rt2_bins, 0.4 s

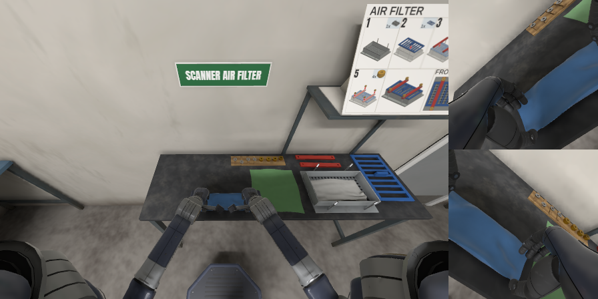R 417 -102 47, -1 3 -100, 100 7 0, 45, tips 15 16 124, 21 76 126, 4 77 125, -13 77 122, -28 80 110. L 416 90 47, 0 -3 -100, -100 7 0, 45, tips 15 -17 124, 21 -76 125, 4 -77 126, -13 -77 122, -28 -79 109. Base. Head 0 49. Camera 110 0 789, 66 0 -75, 0 -100 0

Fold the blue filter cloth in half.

0 143 128 132 128 148 121 135 128 128 128 128 128 128 128 128 128 128 128 128 128 128 128 142 128 132 127 150 136 136 128 128 128 128 128 128 128 128 128 128 128 128 128 128 128 128 128 128 128 128
